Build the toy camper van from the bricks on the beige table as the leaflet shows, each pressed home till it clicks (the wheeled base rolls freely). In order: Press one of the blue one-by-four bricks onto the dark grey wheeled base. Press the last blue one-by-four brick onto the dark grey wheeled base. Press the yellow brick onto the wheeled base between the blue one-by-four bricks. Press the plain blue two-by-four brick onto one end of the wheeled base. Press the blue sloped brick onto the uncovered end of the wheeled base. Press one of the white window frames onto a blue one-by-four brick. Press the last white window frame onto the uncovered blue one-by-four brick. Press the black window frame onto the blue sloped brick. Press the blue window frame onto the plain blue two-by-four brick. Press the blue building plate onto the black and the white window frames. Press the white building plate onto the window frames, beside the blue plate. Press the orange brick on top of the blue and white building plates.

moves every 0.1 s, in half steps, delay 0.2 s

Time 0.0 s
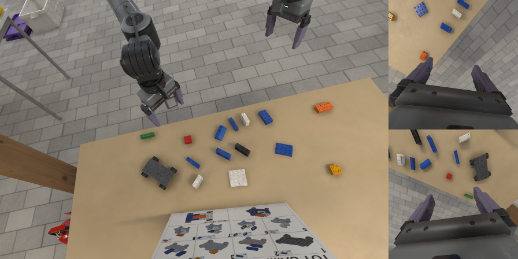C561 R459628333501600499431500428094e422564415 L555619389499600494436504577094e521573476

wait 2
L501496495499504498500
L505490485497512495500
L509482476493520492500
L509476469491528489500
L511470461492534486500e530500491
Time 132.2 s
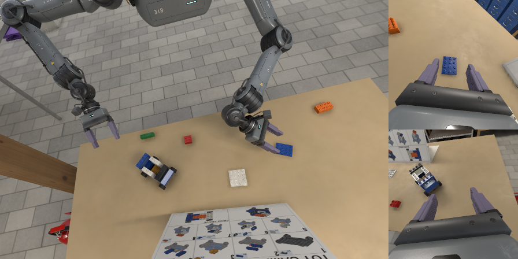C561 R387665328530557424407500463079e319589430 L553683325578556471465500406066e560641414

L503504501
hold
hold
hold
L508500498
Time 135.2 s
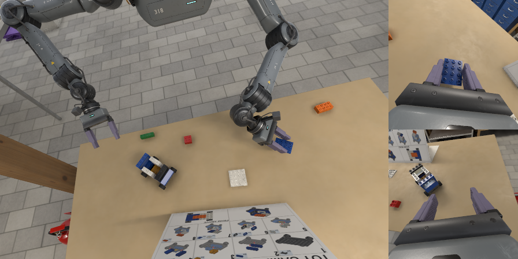C561 R387665328530557424407500463079e319589430 L560683322576556466459500409046e564639415

L424452490500536500500
L418460491500536500500
L415464490500536500500
L413470491500536500500
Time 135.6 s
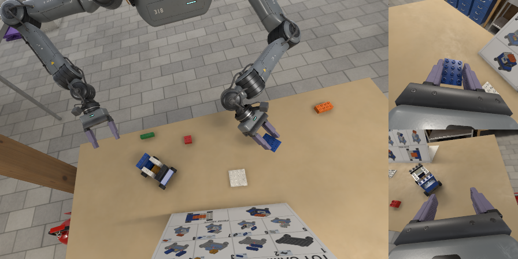C561 R387665328530557424407500463079e319589430 L543669320561556444433500426046e566638416

L410474491501536502500
L409476492501536502500
L407480493500536500500
L407484493498538501500
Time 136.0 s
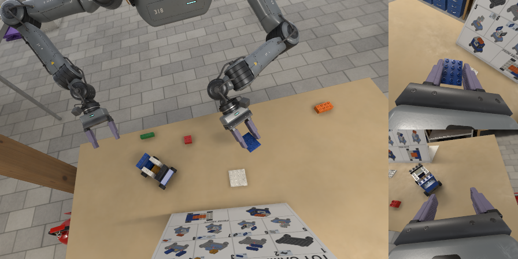C561 R387665328530557424407500463079e319589430 L523663318543557430415500448046e564637413

L407486493498538501500
L407490493501536502500
L404492492501536502500
L405494494500536500500e487470475
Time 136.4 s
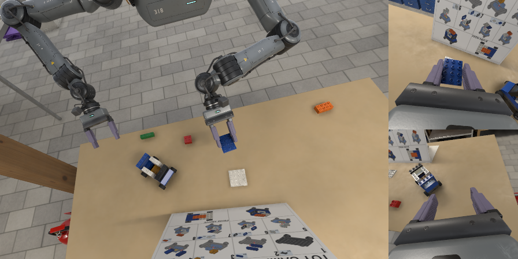C561 R387665328530557424407500463079e319589430 L505660317525556421405500470046e562632408

L407496493500538500500e486470476
L405500494501538502500
L407500493500536500500
L405504494500536500500
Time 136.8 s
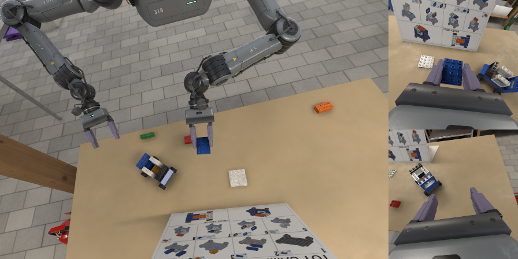C561 R387665328530557424407500463079e319589430 L483659315502556417400500498046e559626402

L405508494501538502500
L407514493501538502500
L412520490498536501500
L427524490498530501500
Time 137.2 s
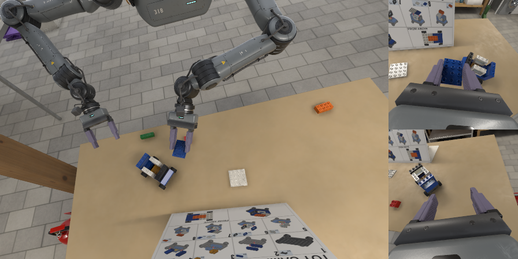C561 R386665328530557424407500463079e319589430 L462660314479557421403500526046e553620396

L445524491500524500500
L467522492500518500500
L483518494500512500500
L492512495501506502500
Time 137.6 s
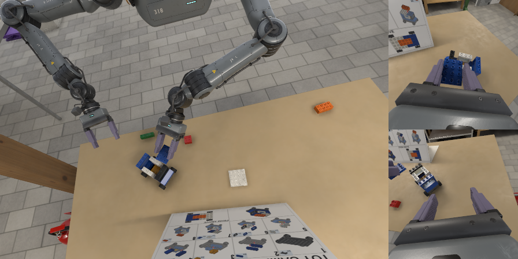C561 R386665328530557424407500463079e319589430 L445665311459556428413500549046e545618393

hold
L500502500
L500502500
hold
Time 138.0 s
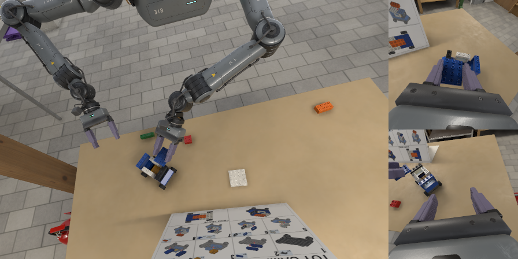C561 R387665328530557424407500463079e319589430 L443667310456556430415499553046e543619393

L500500500
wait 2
L479504468500502500500
L460508440499504498500
L462508448
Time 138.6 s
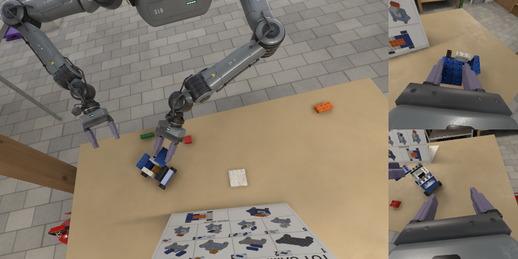C561 R387665328530557424407500463079e319589430 L443667310456556430415499553046e543619393

L480510470
L496512489
L501512497
L502508499
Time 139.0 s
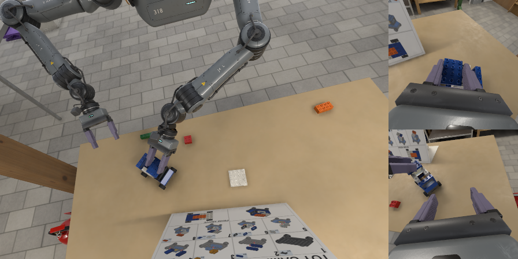C561 R386665328530557424407500463079e319589430 L436669300455556431416500554046e531618390

L497504499
L498504501
hold
L500504500
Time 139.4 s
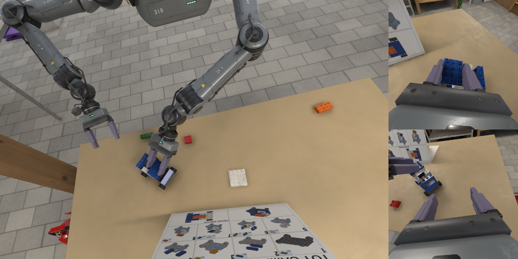C561 R387665328530557424407500463079e319589430 L436671300455556430416500554046e530618390

L500506500
L502512503
L503518505502500499500
L504526507505500497500
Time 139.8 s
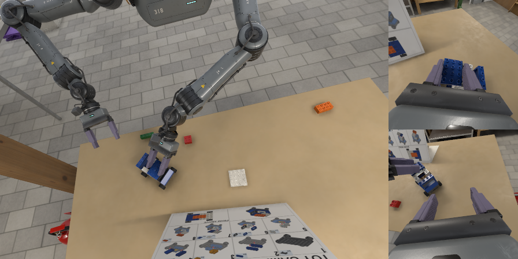C561 R387665328530557424407500463079e319589430 L436672300455556430416500554046e530619391

L504534507
L505532509
hold
hold
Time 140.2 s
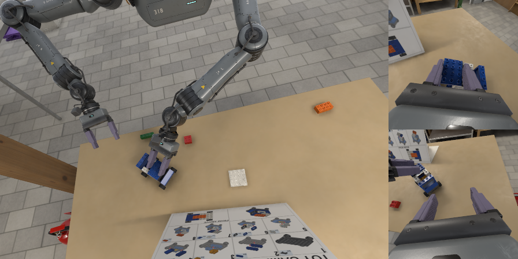C561 R387665328530557424407500463079e319589430 L436673300455556430416500554047e530619391

hold
L502514503503500498500
L500502500500500500513
L500500500
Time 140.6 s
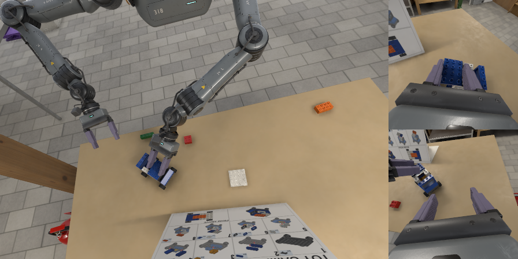C561 R386665328530557424407500463079e319589430 L436673300455556430416500554046e530620391

hold
hold
L500500500
hold
